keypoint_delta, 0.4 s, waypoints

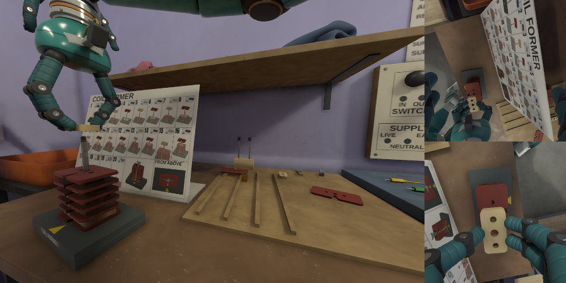R -219 -10 240, -2 100 -3, -47 -4 -88, 22, tips 0 -21 145, 12 18 146, -12 19 146. L -319 -220 361, 4 99 14, 59 -14 79, 126, tips 0 75 145, 12 -74 147, -12 -74 147. Base. Head -3 6. Camera 181, 0 10 100, 100 0 0

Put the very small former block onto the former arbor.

R500518500493499487507501513t500521492i500484494m500483494 L500501501 B500500500 E500501
